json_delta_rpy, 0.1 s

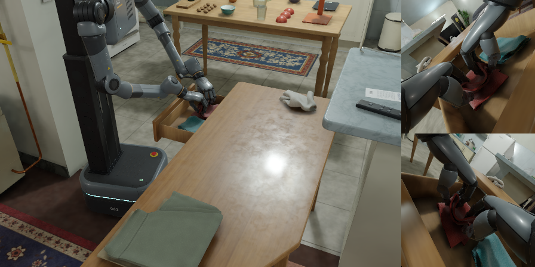R 449 59 637, 21 8 -97, 94 26 22, 7, tips 17 36 123, 25 60 124, 6 60 125, -14 60 121. L 468 132 639, 16 -17 -97, -73 64 -24, 7, tips 17 -37 123, 25 -60 125, 6 -60 124, -14 -60 121. Base. Camera 819 -1596 1657, -18 80 -57, 98 21 -1

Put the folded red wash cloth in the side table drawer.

{"right": {"position": {"x": -1.6, "y": -0.1, "z": -0.1}, "rotation": {"roll": 0.2, "pitch": 0.7, "yaw": 0.0}, "grip": 0.21, "index": {"index_x": 0.5, "index_y": 1.6, "index_z": 0.0}, "middle": {"middle_x": 0.0, "middle_y": 1.0, "middle_z": 0.4}, "ring": {"ring_x": 0.0, "ring_y": 1.7, "ring_z": 0.0}}, "left": {"position": {"x": -1.5, "y": 0.8, "z": -0.2}, "rotation": {"roll": 0.2, "pitch": 0.8, "yaw": -0.1}, "grip": 0.21, "thumb": {"thumb_x": 0.0, "thumb_y": 1.5, "thumb_z": 0.2}, "index": {"index_x": 0.1, "index_y": -1.6, "index_z": 0.0}, "middle": {"middle_x": 0.0, "middle_y": -0.9, "middle_z": -0.1}, "ring": {"ring_x": 0.5, "ring_y": -1.7, "ring_z": 0.0}}}
